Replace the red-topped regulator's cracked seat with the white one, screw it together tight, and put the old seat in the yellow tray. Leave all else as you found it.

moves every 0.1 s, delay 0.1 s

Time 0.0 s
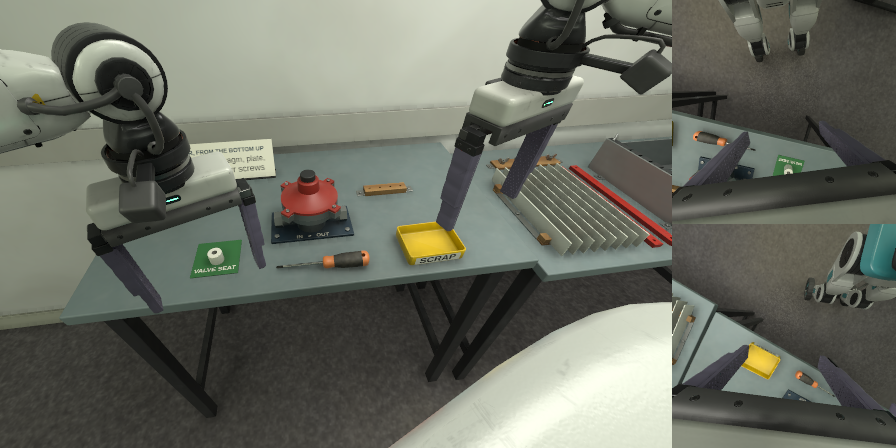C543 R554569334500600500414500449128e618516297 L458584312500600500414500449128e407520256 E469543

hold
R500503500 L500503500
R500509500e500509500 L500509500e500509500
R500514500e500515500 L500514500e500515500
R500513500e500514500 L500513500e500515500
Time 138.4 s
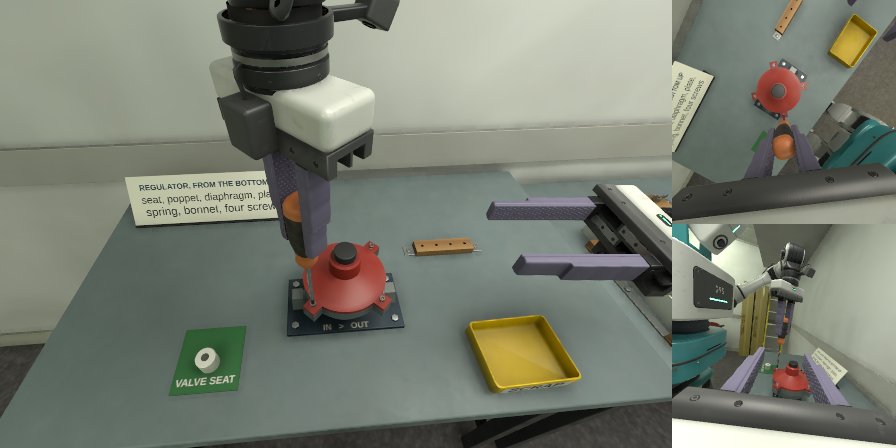C545 R548560306400500501501500600070e632566233 L492561304500600500580499439029e420487283 E500546

L501503499499441501500
L501503499499441500500
L501503499500441500500e512481483
L501503500500441500500
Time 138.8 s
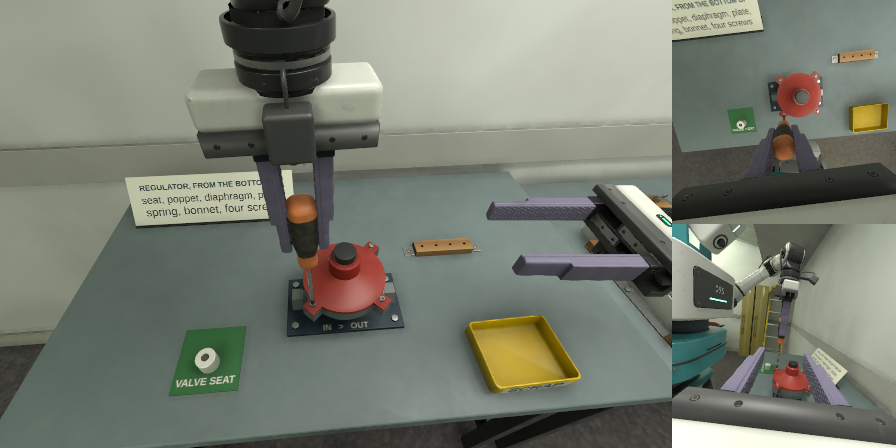C545 R548561306400500501501500600070e632566233 L492561304500600500597500523029e423480278 E500546

L501503500499440500500
L501502501499444500500
L501498500500465500500
L500495499500491500500
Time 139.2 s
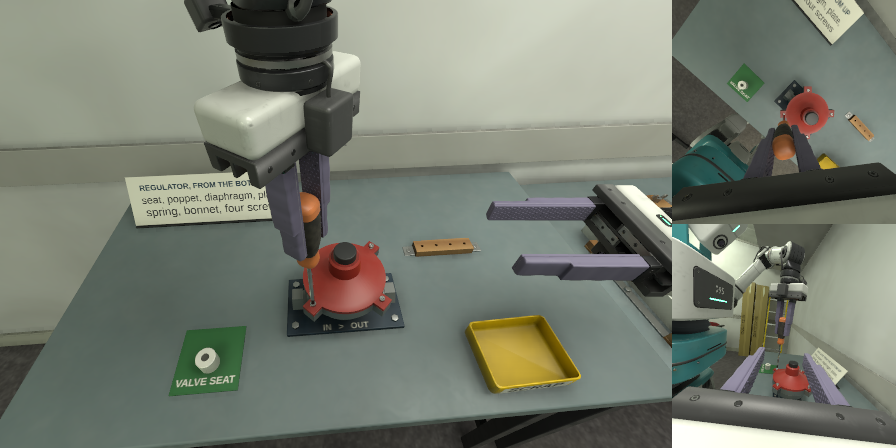C545 R548560306400500501501500600070e632566233 L493561304500600500546500589029e429472270 E500546

L500494499500522500500
L499497500500546500500
L499500501500556500500e487515516
L499500500500557500500
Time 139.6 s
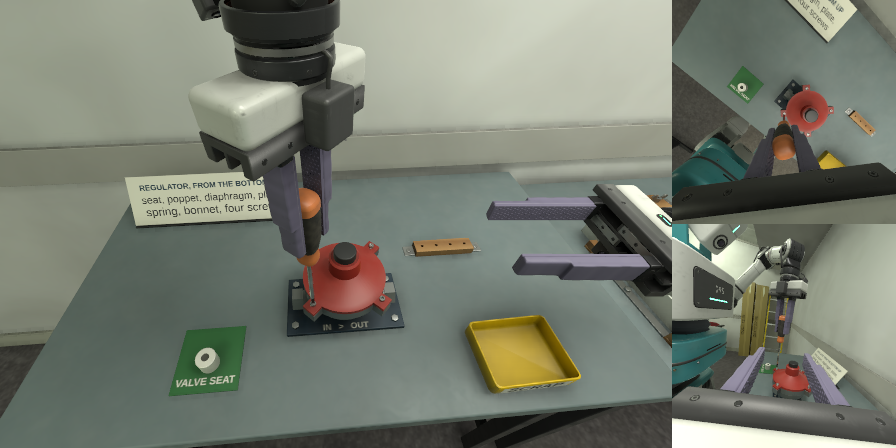C545 R548560306400500501501500600070e632566233 L493560304500600500567500574029e427474272 E500546

L499500500500557500500
L499500500500558500500
L499500500500558500500e492517514
L499500500500558500500
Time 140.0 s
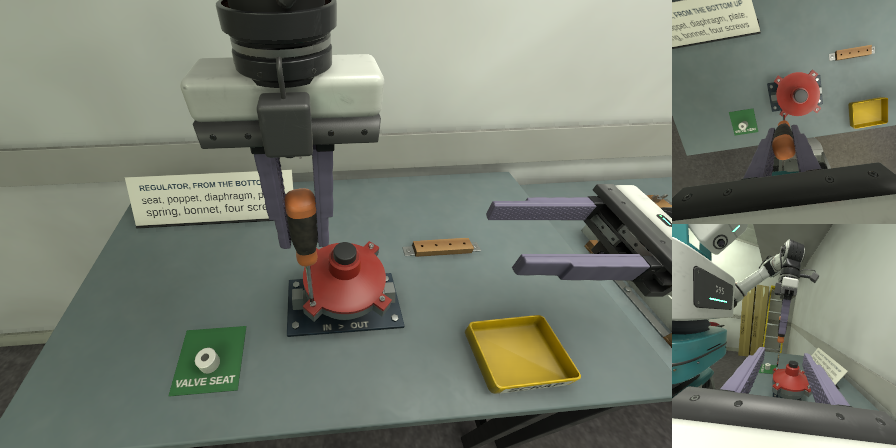C545 R548560306400500501501500600070e632566233 L492560304500600500600500496029e422482279 E500546

L499500501500558500500
L499500501500558500500e496516512
L499500501500557500500
L500500501500557500500
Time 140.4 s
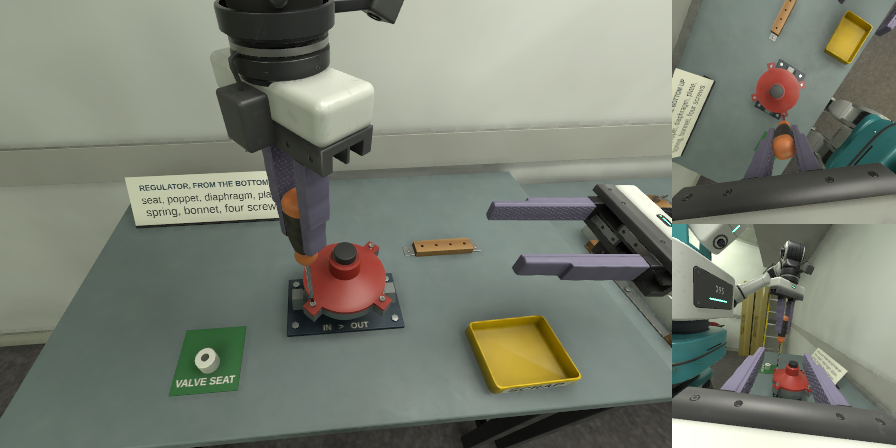C546 R548560306400500501501500600070e632566233 L492560304500600500560500420029e419489285 E500546

L500500501500558500500
L500500501500558500500e499514508
L501500501500558501500
L501500501500558501500
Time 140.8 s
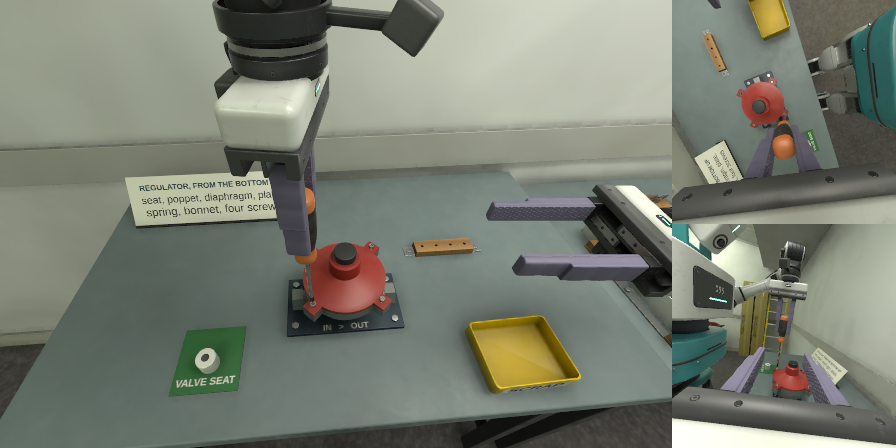C546 R548561306400500501501500600070e632566233 L492560305500600500466500406029e419498290 E500546

L501500500499558500500
L501500500500558500500e502513507
L501500500500558500500
L502500499500558500500
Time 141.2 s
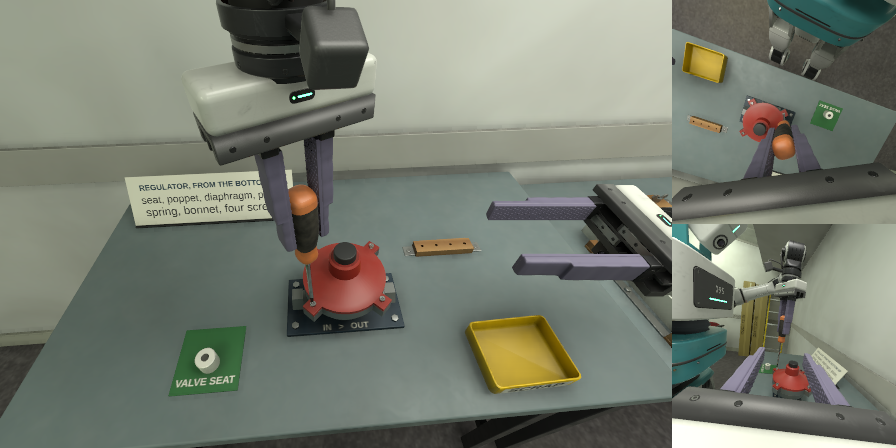C546 R548560306400500501501500600070e632566233 L492560305500600500410500456029e419503293 E500546

L501501500500558500500e503510505
L500502500500554500500
L501504500500533500500
L500507500500511500500
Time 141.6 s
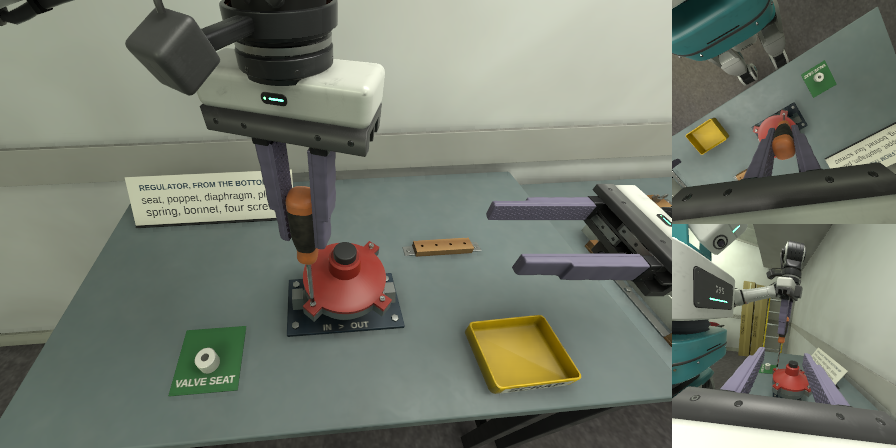C546 R548560306400500501501500600070e632566233 L493560305500600500408500540029e420509296 E500546

L500505500
L500503500500500500500
hold
hold
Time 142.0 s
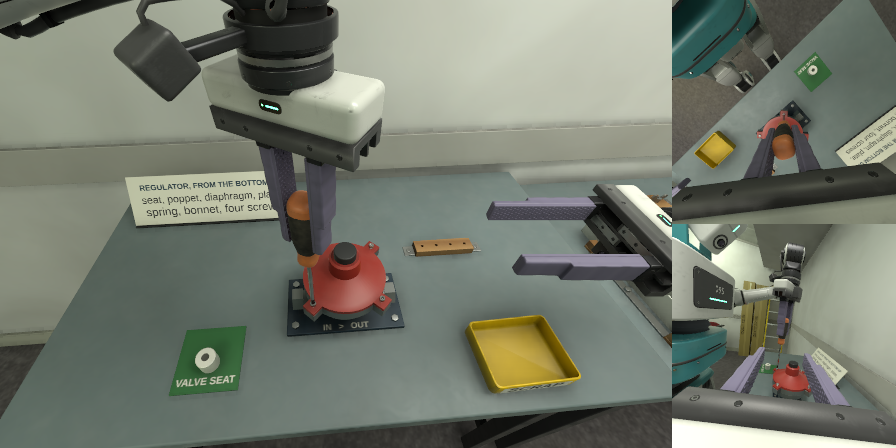C545 R548560306400500501501500600070e632566233 L493561305500600500413500549029e420510296 E500546

L499503500500475500500
L499503501500450500500
L499503501500442500500
L499503501500441500500e497486493
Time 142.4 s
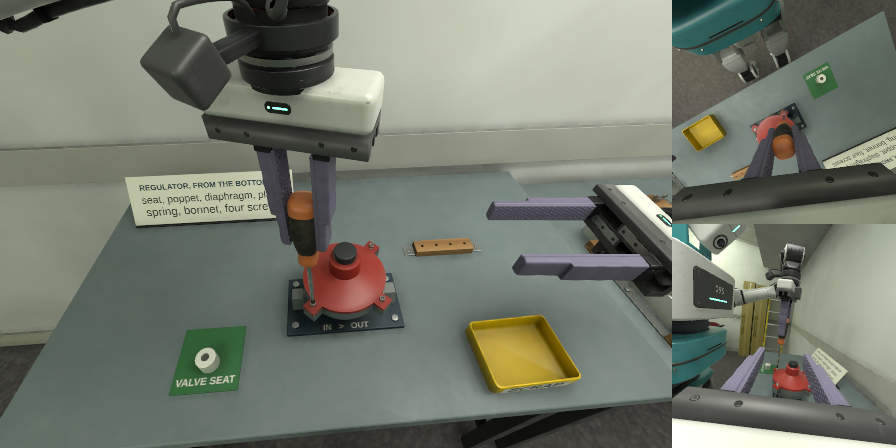C545 R548560306400500501501500600070e632566233 L493561305500600500401500515029e419508295 E500546

L498503500500441500500
L498503500500441500500
L499503500500441500500e499485493
L499503499500441500500
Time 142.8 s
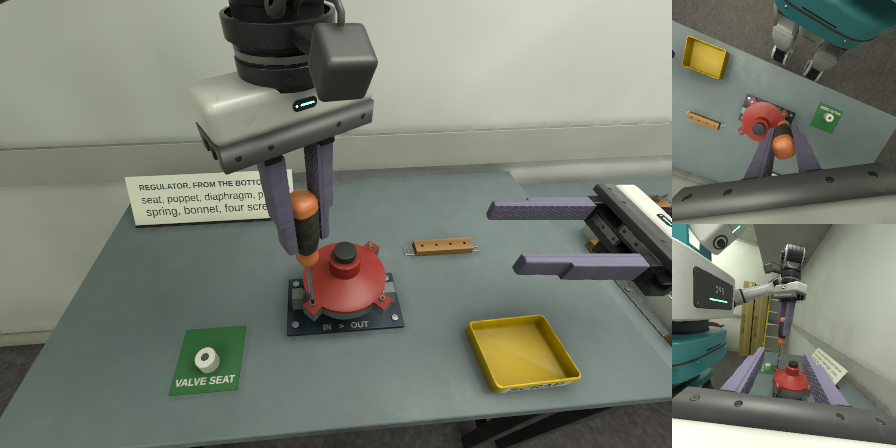C545 R548560306400500501501500600070e632566233 L492561305500600500425500434029e418502293 E500546

L499503499500440500500
L499503499500440500500e501485491
L499503499500441500500
L500503499500441500500e503483489
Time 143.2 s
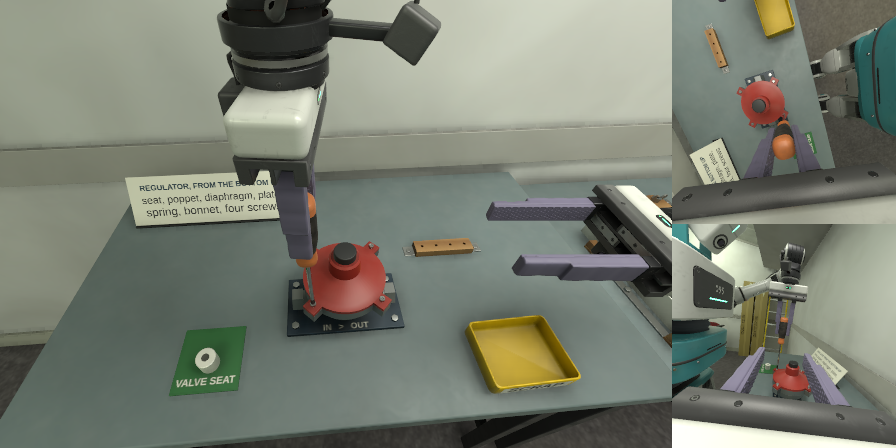C545 R548561306400500501501500600070e632567233 L492561305500600500504500400029e418496289 E500546

L500503499499441501500
L500503499499441501500
L500503498500441500500e506481488
L500503498500441500500
